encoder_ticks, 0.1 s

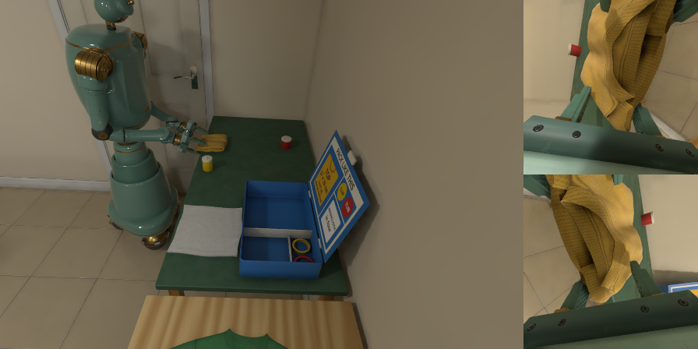R joints -8 0 -27 93 113 27 147, 444 -76 768, 91 11 -39, 40 -3 92, 62. L joints -5 -1 -33 89 104 32 154, 443 43 769, 92 -11 -38, -39 -3 -92, 62. Torso joints 358. Base. Camera 755 -1423 1597, 2 80 -59, 100 1 5
1956,2047,1746,3101,3339,2355,3716,62,1988,2040,1675,3061,3235,2418,3801,62,358,0,0,2048

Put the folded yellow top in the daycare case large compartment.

1948,2050,1745,3114,3340,2355,3716,56,1983,2042,1673,3074,3244,2424,3787,56,358,0,0,2048
